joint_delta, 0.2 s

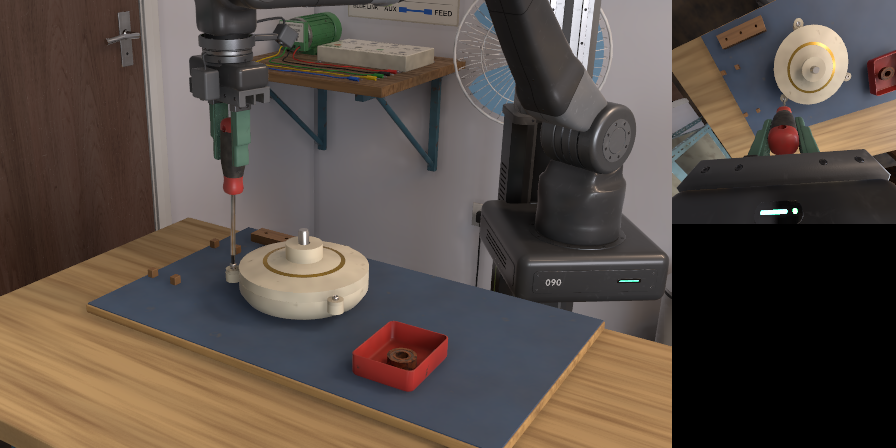R joints 57 49 39 0 92 -5, 361 -585 218, 0 0 -100, 79 62 0, 31. Torso joints 430. Camera 1434 -517 529, -93 6 -36, 6 100 1

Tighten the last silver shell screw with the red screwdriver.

R498504496498505787490
